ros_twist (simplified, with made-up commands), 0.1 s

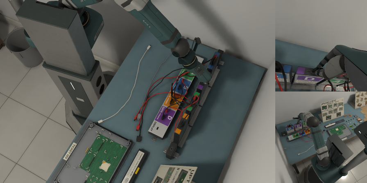R -18 -651 184, 27 -6 -96, -51 -85 -9, 0, tips 12 38 124, 16 55 126, 7 45 63. Base. Camera -722 -698 1431, 39 22 -89, 35 -93 -7

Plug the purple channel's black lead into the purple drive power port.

twist: {linear: {x: 0.002, y: -0.004, z: -0.005}, angular: {x: 0.00, y: 0.00, z: 0.00}}
gripper: {position: 0.000}
thumb: {thumb_x: 0.000, thumb_y: 0.000, thumb_z: 0.000}
index: {index_x: 0.000, index_y: 0.000, index_z: 0.000}
middle: {middle_x: 0.000, middle_y: 0.000, middle_z: 0.000}
cmd_vel: {linear: {x: 0.000, y: 0.000}, angular: {z: 0.00}}
